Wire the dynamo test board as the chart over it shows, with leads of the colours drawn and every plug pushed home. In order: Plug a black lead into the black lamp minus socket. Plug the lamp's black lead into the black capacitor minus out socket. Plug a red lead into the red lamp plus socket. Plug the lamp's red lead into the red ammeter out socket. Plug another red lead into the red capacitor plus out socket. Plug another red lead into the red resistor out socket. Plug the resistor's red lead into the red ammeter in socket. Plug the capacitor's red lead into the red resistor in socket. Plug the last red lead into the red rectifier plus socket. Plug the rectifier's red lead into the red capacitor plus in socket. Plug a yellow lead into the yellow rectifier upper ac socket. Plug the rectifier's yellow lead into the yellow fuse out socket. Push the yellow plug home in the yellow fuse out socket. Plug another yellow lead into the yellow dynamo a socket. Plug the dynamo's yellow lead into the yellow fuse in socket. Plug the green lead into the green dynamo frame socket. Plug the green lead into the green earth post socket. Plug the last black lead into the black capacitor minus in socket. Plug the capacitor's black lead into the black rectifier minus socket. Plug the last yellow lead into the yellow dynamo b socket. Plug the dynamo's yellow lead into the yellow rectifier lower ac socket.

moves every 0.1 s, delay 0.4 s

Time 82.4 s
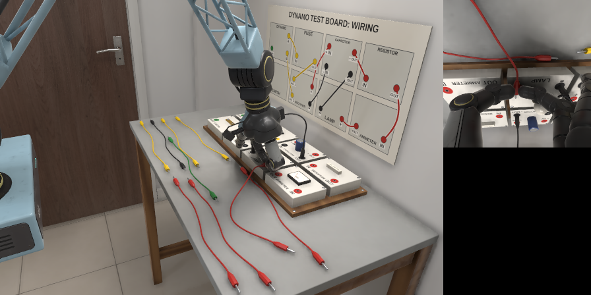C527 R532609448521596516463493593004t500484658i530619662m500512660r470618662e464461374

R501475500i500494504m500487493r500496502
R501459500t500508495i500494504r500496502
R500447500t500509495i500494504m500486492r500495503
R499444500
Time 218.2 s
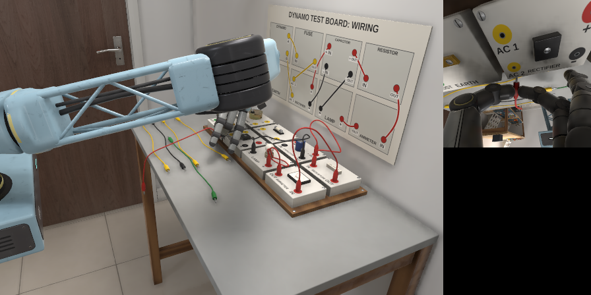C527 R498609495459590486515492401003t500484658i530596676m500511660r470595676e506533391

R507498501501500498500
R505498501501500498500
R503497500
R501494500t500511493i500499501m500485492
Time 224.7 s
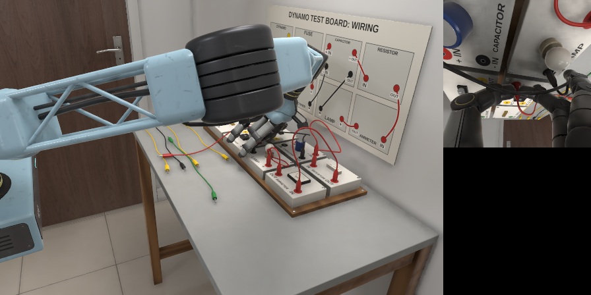C527 R530607482466590527423490437003t500486658i530595676m500512662r470595676e505527360

R500506500t500498498i500522487m500499495r500517491
R500505500t500493500i500521486m500507498r500522487
R500503500500500500500t500492500i500516489m500508499r500516489
Ri500511492m500508501r500513489
Rt500497501i500507495m500503501r500508493
hold
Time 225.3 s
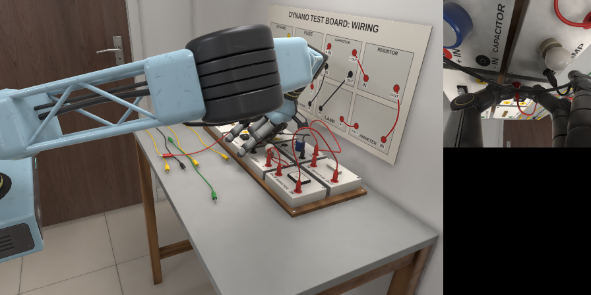C527 R530607482466590527423490437003t500485658i530602673m500512661r470602673e505527360

R501499498r500503497
R506492492t500501500r500505496
R511483486
R513471483r500504496
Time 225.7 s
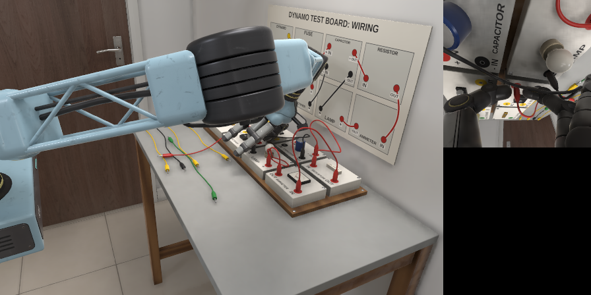C527 R530608482466590527423490437018t500478658i530623658m500520660r470621660e505527360

R512461485r500501499
R509451489
R505447492499501500500
R495457496498506499500
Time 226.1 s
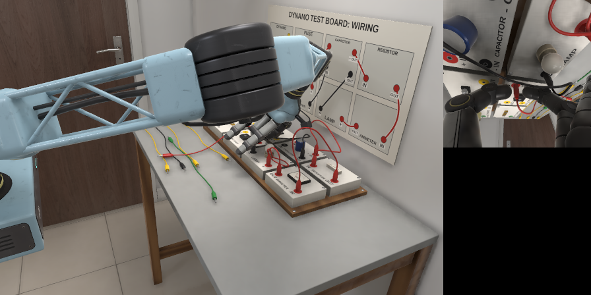C527 R533605479466590527423490437017t500479658i530624657m500519660r470624658e504525358

R484472500496512497500
R471486503494519496500
R462495504492525496500
R459500503490528496500
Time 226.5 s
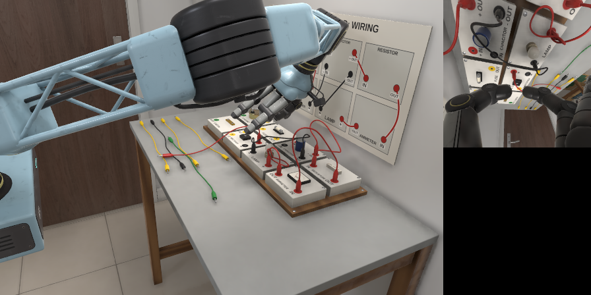C527 R537585473467590527422490438017t500479658i530625657m500519660r470625657e501516355

R460501504490528497500
R459506504490529498500e470454518
R457513504489531499500e471458527
R454520505488532501500
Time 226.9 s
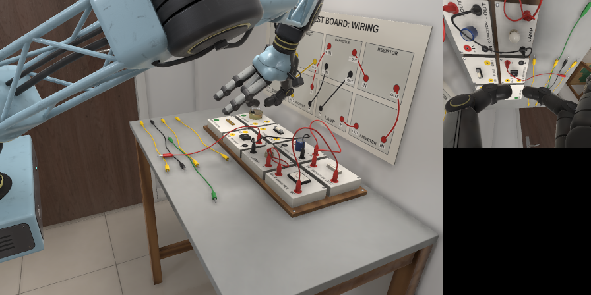C527 R526577474479594526408490462017t500479658i530625657m500519660r470625657e492498351

R453526506487533503500
R454531505488533504500
R454532506489533505500
R454532505489534507500
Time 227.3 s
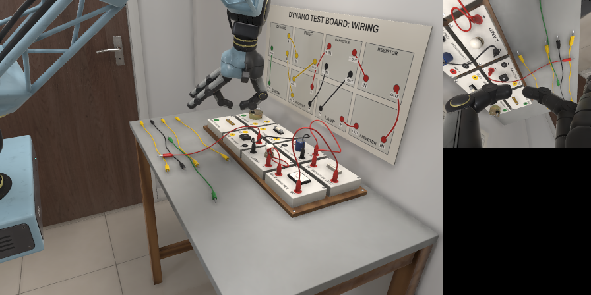C527 R508580476492598517401491508017t500479658i530625657m500519660r470625657e479477359

R455532505490534508500
R457531504492532509500
R460528503494530509500
R468525502495524508500
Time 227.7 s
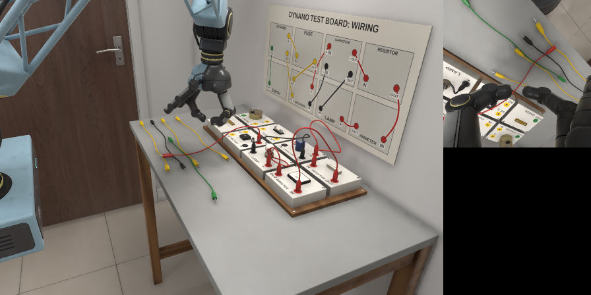C527 R490592478493600505414492550017t500479658i530625657m500519660r470625657e471467377

R479520502498515506500
R489514501500508504500
hold
hold
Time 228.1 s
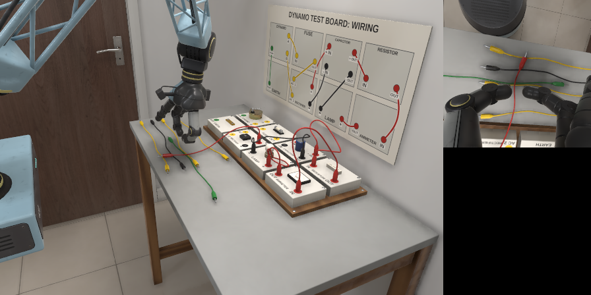C527 R469607479479598497455493589017t500479658i530625657m500519660r470625657e470468390

R500500500500500500500
R500500500
hold
R498502499500499500500
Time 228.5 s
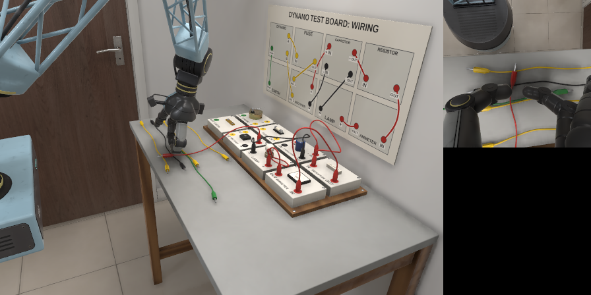C527 R462613480473596499470493595017t500479658i530625657m500519660r470625657e472471393

R493507495500497500500
R490511494500496500500
R491512495500497499500e504505502
R494512496500498500500e505506502
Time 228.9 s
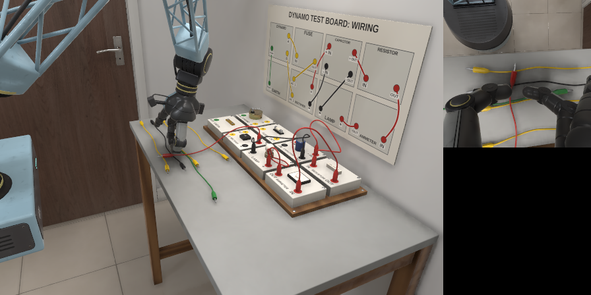C527 R462613480473596499470493595017t500479658i530625657m500519660r470625657e472471393

R498511498e505506503
R499508500
R500504500
hold
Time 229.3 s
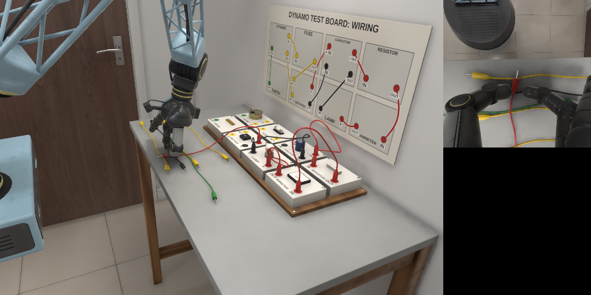C527 R459617478474596497466493594017t500479658i530625657m500519660r470625657e473473394

Rr500497503
Rr500496503
R500500500t500503500m500497500r500497503
R500499500t500505500m500495500
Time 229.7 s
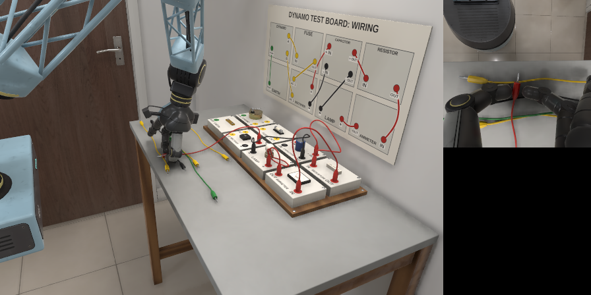C527 R458621478473596498465492593017t500479658i530625657m500519660r470627655e475474395

R500498500m500495500r500498502
R500498500t500504500m500495500
Rt500503500m500495500
Rt500503500m500495500
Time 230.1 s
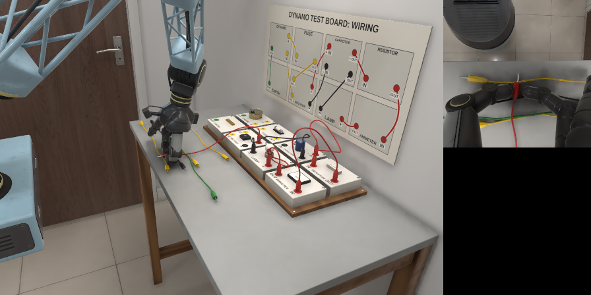C527 R458620478473596498465492593015t500480658i530625657m500518660r470627655e475474395

Rt500500499m500498499
Rt500502498i500497502m500496497r500498502
Rt500503498i500496504m500494497r500496503
Rt500504498i500494505r500496504
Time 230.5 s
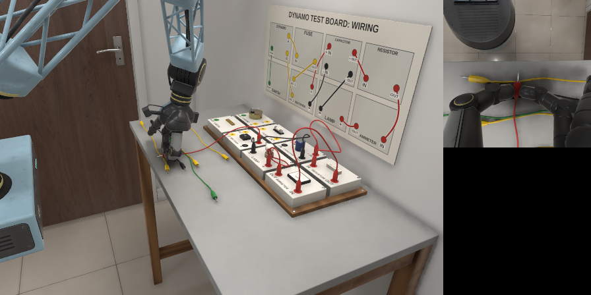C527 R458620478473596498465492593006t500484658i530625657m500513661r470625657e474474395

R500495500i500493505m500494497r500495504
R500483500t500504498i500495504m500493497r500493506
R501475500499497499500t500505498i500494504m500493496r500493506
R504476499500492498500i500493505m500492496r500492506
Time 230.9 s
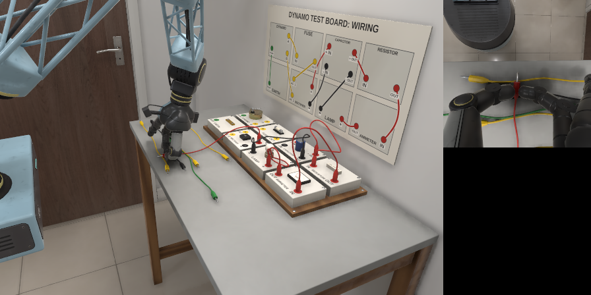C527 R458620478473596498465492593004t500484658i530622659m500512660r470624657e474474394

R508481500501486497500t500506497i500492505m500491495r500492506
R512486500503479496500i500492505m500490495
R514489499504473495500t500507496i500492505m500489494r500494504
R516491498505469494500i500494504
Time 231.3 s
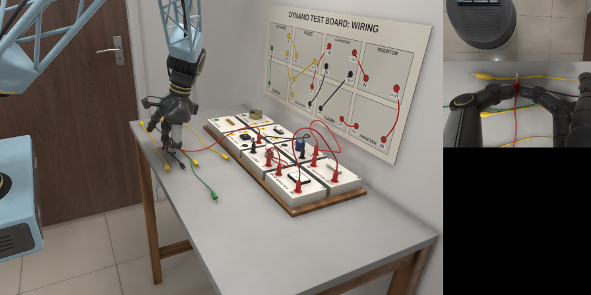C527 R459613477474596497464493593003t500485658i530616664m500512660r470618662e472470393

R517491499506467494500t500508496m500488493e505502487
R518491498506467495500i500497501m500487492r500497502
R518492497507468496500t500509495i500498501m500486492r500497502
R517492498508468497500
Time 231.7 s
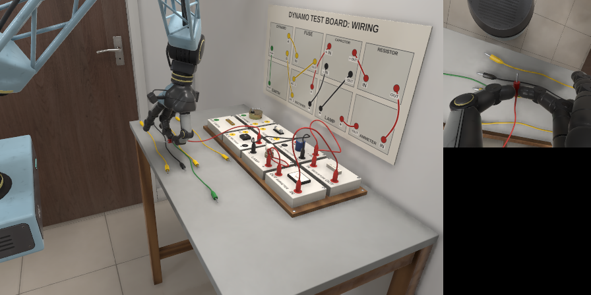C527 R463607477481598494437492578003t500485658i530607670m500512660r470611668e470468389

R518492498508467498500i500498501m500485491r500497501
R519492498508467499500t500510494i500496502m500484490r500498501
R519492498508467501500i500496502m500483490r500497502
R519492497508467502500t500511494i500496502r500495503
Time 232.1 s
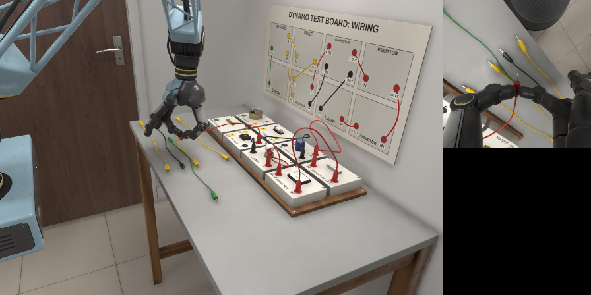C527 R471603477491600497407493537003t500485658i530601673m500512660r470607671e473469382

R519492498508467503500e525534467
R519492498508468503500i500497501r500498501e525539471
R519492498508468504500m500483489r500499500e525542477
R519492499507467505500e524542484
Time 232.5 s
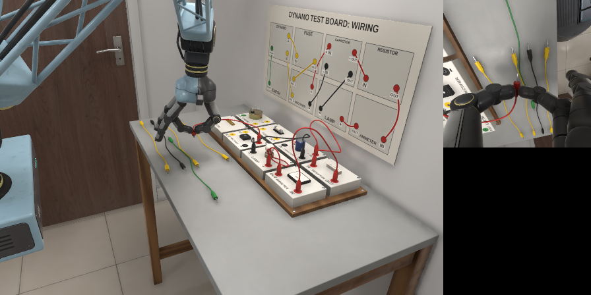C527 R480599476491599506402492480003t500485658i530598675m500512661r470603673e479476370

R520493500506467506500r500498500
R520493500504467507500r500497501
R520492500503467508500r500496502
R519493500503467508500
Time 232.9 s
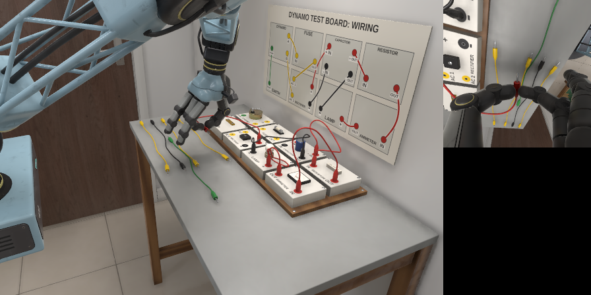C527 R489595475481598511424493435003t500485658i530595676m500512661r470599675e490492357

R519494501502468508500
R517496501501469507500
R514502501500474506500
R510511501499482505500
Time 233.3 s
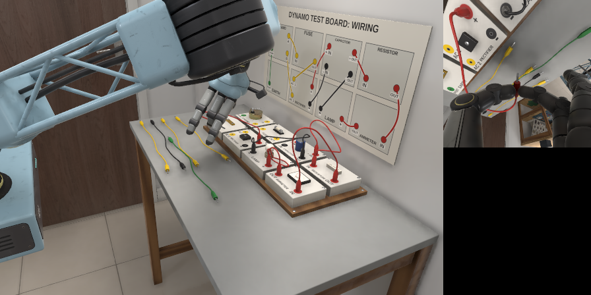C527 R497591474467594504465492406003t500485658i530595676m500512661r470596676e499509357

R506523501499489503500
R502538501499495501500
R500542500e506524504
R500536500500500499500
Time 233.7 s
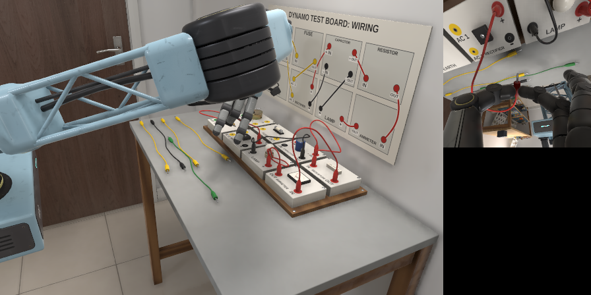C527 R504591474458590491507493401003t500485658i530595676m500512661r470595677e504521367

R500524500
R499510500
Rt500510494i500499501m500484490r500499500
Rt500507496m500488494
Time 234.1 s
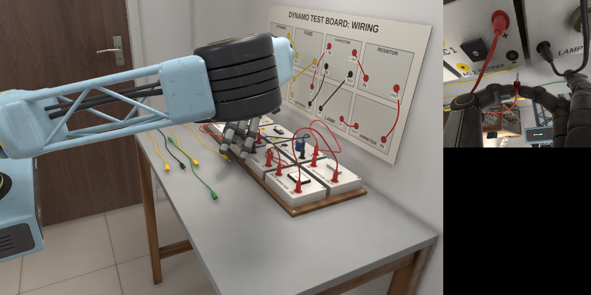C527 R505606474457589487515492401003t500485658i530595676m500512661r470595677e506530371

Rt500505497m500491495
R502499500
R505496501
R506494502500500499500
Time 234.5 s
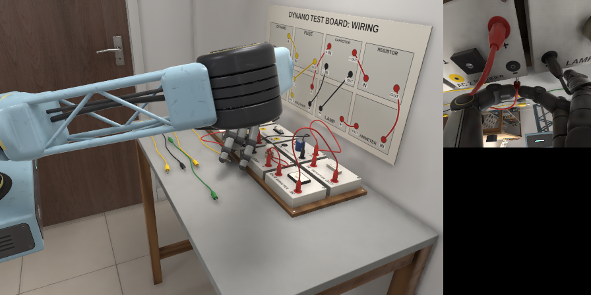C527 R505611474458590487515492401003t500485658i530595676m500512661r470594677e507533372

R507492502500500498500t500507496m500489494r500501500
R509490501500500497500m500487493
R511490501501499496500t500509495m500485491
R511492502501499496500t500510494i500501500m500483489
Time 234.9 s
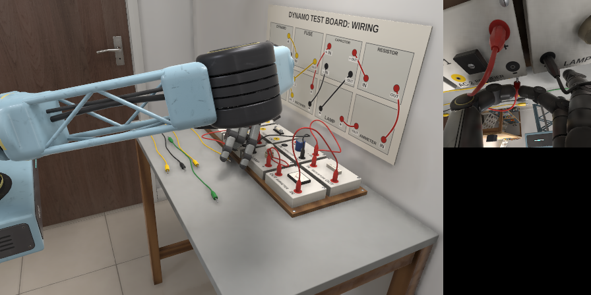C527 R506609475458590487514492401003t500485658i530594677m500512661r470594677e507533372

R510495501500500497500t500507496i500499500m500487492r500499500
R508497501500500497500t500506497i500499500m500490494
R507498501i500499500
R504498500500500498500
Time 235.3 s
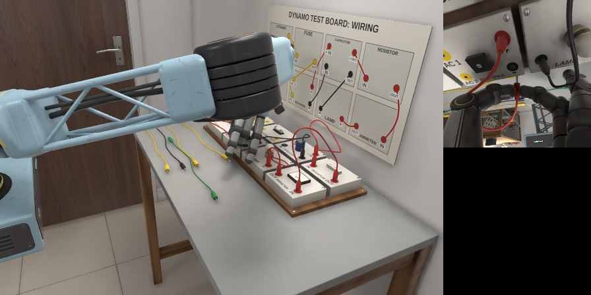C527 R509606475461591487515492401004t500485659i530594677m500513662r470595676e506530372

R502496500i500501500
R500490500
R500482500
R500470500
